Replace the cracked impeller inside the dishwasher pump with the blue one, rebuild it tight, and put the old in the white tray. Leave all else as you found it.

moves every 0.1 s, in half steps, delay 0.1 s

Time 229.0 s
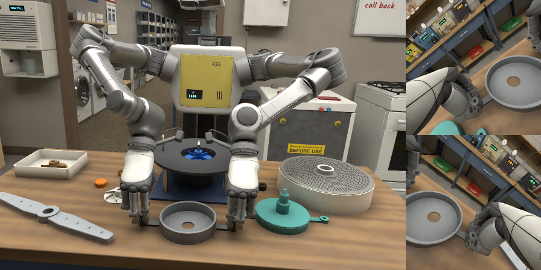C518 R468599402500600500494500400014t516534634i526563635m506565635r489543570e417509487 L521599399500600500505500600017t515471634i526436636m507439636r489457571e590518478

R501488503t503527490i497487495m500487494r500500497 L499488502t501485497i499507498m500503498r500499498
R500474504t502526490i497486495r500500497 L499476502t502484496i499507497m500504497r500500497
R500452504t502525490r500500497 L499452502t501483495i498508497m499506496r500500497e496470503
R500432504t502526490r500501497 L501432503t502482495i498510497m499508496r500500497e496460503
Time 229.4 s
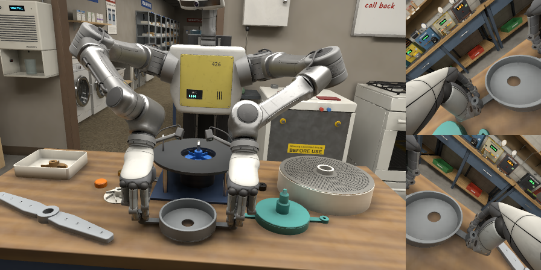C518 R468596403499600500494500400012t516535634i526563635m507565635r489544566e417508487 L521596399500600500505500600014t515468634i526437635m507440635r489456569e590517478

R501416503t502526490r500501497 L501416503t502479494i497512496m499509496r500500497e497454505
R500406504t502526490r500501497 L500408504t502480493m500508496r500500497e498450508
R501406512t502526490r500501497 L498406513t502477492i497513495m500508496r500500497e501448512
R502404523t502526490 L499404524t502474491i497515494m500509495r500499497e507444517
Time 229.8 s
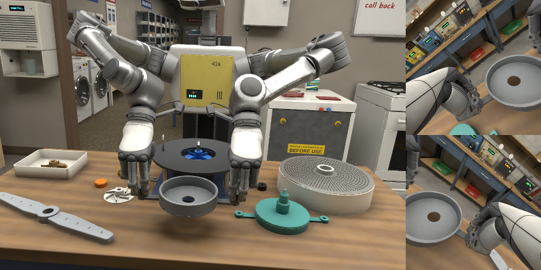C518 R468577403500600500494500400012t516535634i526563635m507565635r489545562e414497491 L521577400500600500506500600012t516467634i525437636m507441635r489456565e592504481

R504408546t502526490r500501498 L502408546t502473490m499510494r500499497e518444522
R506412570t502526490r500501499 L504412569t502473490m499510495e529446527
R509426591t502526490 L506426589t502473490r500499498e537448534
R509446605t502526490r500501500 L506448603t502474490i498516493e539458534
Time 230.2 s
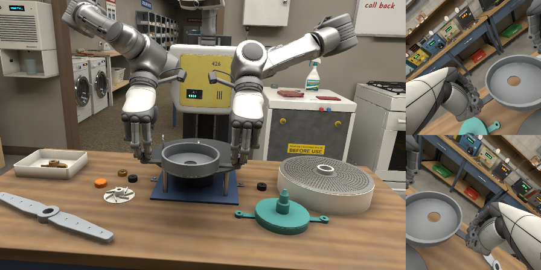C518 R469559416500600499494499400012t516535634i526563635m507565635r489546560e409484499 L522559412500600499506501600012t516467634i525437636m506441634r489455562e599492487

R510468612t502526490 L507470610t502474490r499499499e540470533
R509484613t502526490 L507486614t502474490r499499499e539478530
R510496616t502526490 L506494616t502474490i496515494e535482528
R510500616t502526490 L507498614t502474490e530486526
